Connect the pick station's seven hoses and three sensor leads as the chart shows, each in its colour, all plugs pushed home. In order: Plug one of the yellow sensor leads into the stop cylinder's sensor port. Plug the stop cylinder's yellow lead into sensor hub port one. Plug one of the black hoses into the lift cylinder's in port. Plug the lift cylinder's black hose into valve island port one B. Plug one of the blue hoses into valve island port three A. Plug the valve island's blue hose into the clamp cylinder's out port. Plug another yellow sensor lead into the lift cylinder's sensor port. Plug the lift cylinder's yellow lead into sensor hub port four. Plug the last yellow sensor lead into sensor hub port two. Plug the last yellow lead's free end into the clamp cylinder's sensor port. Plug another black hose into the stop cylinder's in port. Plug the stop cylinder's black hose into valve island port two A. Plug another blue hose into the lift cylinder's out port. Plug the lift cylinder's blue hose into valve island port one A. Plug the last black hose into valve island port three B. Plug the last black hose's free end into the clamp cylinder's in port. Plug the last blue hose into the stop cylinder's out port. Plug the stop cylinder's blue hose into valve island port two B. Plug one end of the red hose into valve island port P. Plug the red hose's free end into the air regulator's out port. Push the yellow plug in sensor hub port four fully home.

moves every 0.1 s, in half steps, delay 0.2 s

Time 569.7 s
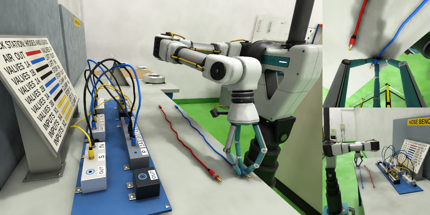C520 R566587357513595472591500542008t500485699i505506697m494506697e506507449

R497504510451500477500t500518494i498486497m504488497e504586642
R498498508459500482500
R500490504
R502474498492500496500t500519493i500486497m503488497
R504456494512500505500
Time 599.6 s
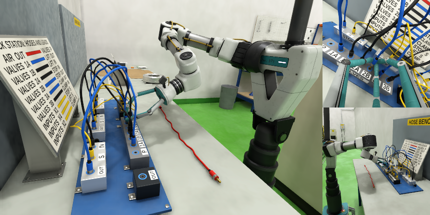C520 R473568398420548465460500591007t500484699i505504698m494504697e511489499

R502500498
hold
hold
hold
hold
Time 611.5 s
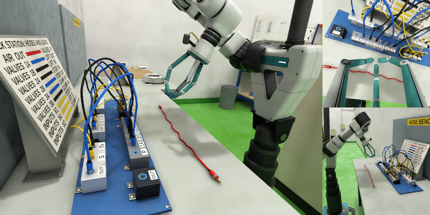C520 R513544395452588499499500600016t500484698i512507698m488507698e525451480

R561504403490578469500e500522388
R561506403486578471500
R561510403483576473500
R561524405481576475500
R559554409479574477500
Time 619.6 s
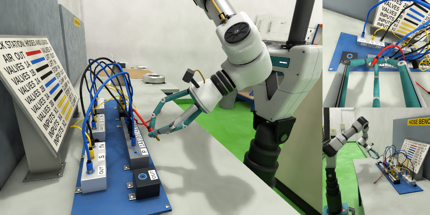C520 R496560359424565507509500600006t500484699i505504697m495504697e535457422

R466534500499490522500e460566498
Re476544497
hold
Rt500534485i492478492m509478492
R502500500
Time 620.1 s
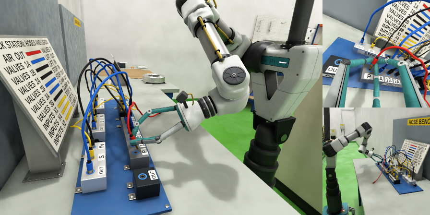C520 R485567360412547496496500600006t500484699i505504697m495504697e527469421

hold
hold
hold
hold
hold
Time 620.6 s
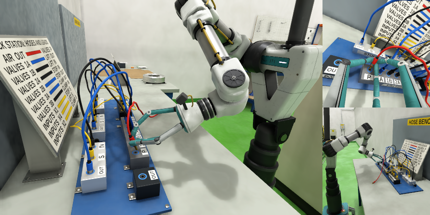C520 R485567360411546496495500600006t500484699i505504697m495504697e526470421

hold
hold
hold
hold
hold
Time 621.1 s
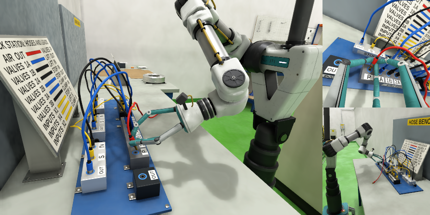C520 R485567360412546496495500600006t500484699i505504697m495504697e526470421

hold
hold
hold
hold
hold
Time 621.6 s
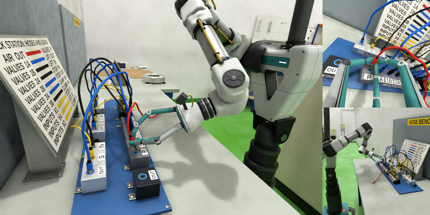C520 R485567360412546496495500600006t500484699i505504697m495504697e526470421

hold
hold
hold
hold
hold
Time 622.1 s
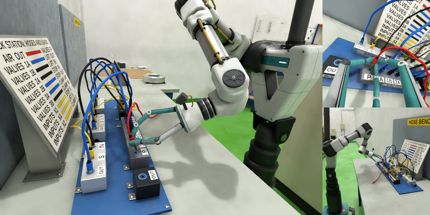C520 R485567360412546496495500600006t500484699i505504697m495504697e526470421

hold
hold
hold
hold
hold
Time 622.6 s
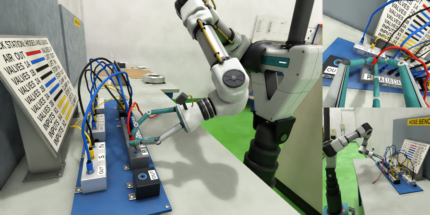C520 R485567360412546496495500600006t500484699i505504697m495504697e526470421

hold
hold
hold
hold
hold
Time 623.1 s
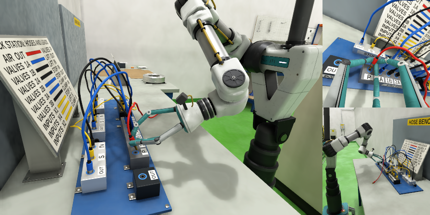C520 R485567360412546496495500600006t500484699i505504697m495504697e526470421

hold
hold
hold
hold
hold
hold
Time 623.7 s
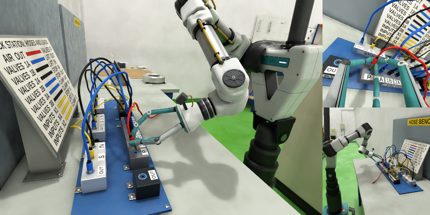C520 R485567360412546496495500600006t500484699i505504697m495504697e526470421

hold
hold
hold
hold
hold
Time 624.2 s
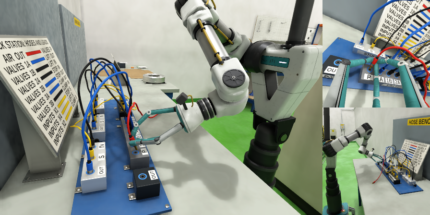C520 R485567360412546496495500600006t500484699i505504697m495504697e526470421

hold
hold
hold
R502502500e490512505
R500508502502500500500e484522507
R498510502e479526511
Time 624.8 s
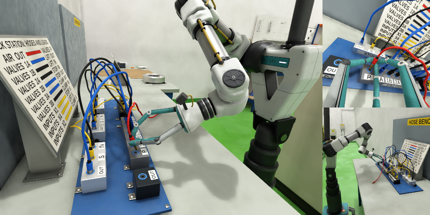C520 R485567360412546496495500600006t500484699i505504697m495504697e526470421

R498510502502500500500e479530509
R500506500
hold
hold
hold
